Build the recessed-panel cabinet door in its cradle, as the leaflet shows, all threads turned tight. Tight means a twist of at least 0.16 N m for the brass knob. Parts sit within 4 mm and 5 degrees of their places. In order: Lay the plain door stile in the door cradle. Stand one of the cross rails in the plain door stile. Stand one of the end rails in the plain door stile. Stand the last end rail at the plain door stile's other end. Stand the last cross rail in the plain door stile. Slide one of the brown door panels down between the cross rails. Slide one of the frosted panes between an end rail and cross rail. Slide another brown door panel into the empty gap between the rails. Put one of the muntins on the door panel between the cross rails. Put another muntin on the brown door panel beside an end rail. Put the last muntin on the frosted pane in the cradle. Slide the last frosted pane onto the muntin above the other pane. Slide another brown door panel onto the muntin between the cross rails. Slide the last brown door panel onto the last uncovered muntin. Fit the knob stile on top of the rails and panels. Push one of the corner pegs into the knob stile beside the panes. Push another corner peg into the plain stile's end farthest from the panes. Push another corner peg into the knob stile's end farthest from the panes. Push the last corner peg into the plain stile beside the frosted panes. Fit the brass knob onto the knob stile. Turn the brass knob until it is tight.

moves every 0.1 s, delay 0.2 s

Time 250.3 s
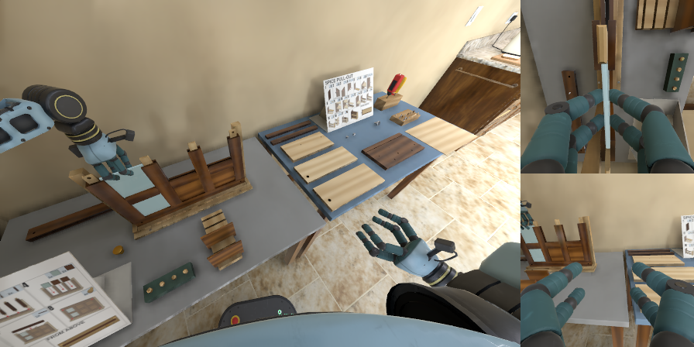C550 R575610300442510581581507558060t519462631i519538631m481538631r481462631e615533279 L395600336499600502546502411001t519507631i519490630m481492630r481509630e381540260

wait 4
Lt500493497i500510495m500510496r500493497
Lt500498499i500503499m500503499r500498499
Lt500501500i500499500m500499500r500501500
Lt500504500i500497500m500497500r500504500
Lt500507500i500495500m500495500r500506500
Lt500519500i500483500m500483500r500517501
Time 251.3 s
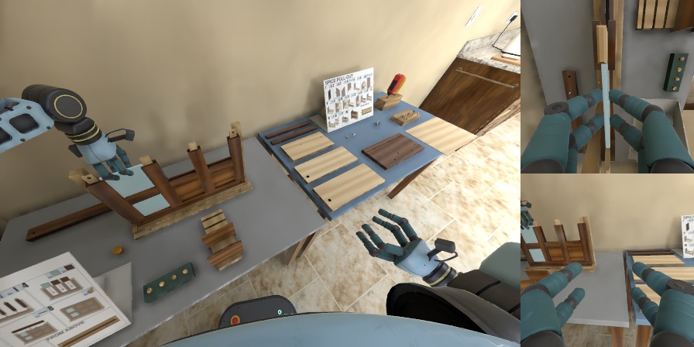C550 R575610300442510581581507558060t519462631i519538631m481538631r481462631e615533279 L395599336499600502546502411004t519509631i519488631m481490631r481510630e381540260

Lt500515500i500487500m500486500r500513501
Lt500509500i500491500
hold
hold
